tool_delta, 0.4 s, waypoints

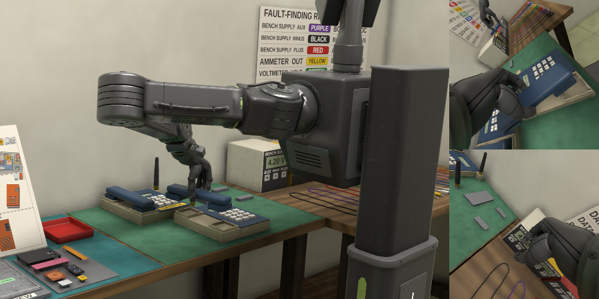R 220 360 1795, -1 100 0, -81 -1 59, 12, tips 13 22 105, 13 57 106, 6 36 62, -8 34 56, -18 33 50. L -46 423 1456, -1 100 0, -55 0 -83, 35, tips 12 -14 104, 18 -62 105, 4 -62 106, -10 -62 102, -23 -58 91. Base. Camera 526, 1 21 98, 100 -5 0

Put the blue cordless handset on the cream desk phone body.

R500500500500500500499t500500500i500499500m500500500r500500500l500500500 L520488532500501525485t499481496i500509498m500507498r500504500l500500500 B500500500
